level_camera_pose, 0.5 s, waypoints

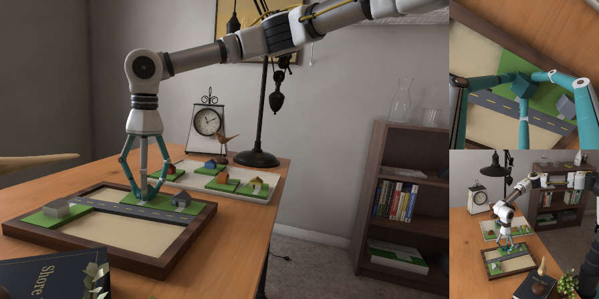R -175 254 605, 1 100 -1, 96 -2 -29, 32, tips 0 -23 199, 19 10 200, -20 11 199. Base. Camera 297, 1 22 98, 100 -7 0
R456564401501600499596498471032t500500500i500500500m500500500 B500500500

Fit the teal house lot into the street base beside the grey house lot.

R456551404501600499596498471053t500489500i511508499m491506500
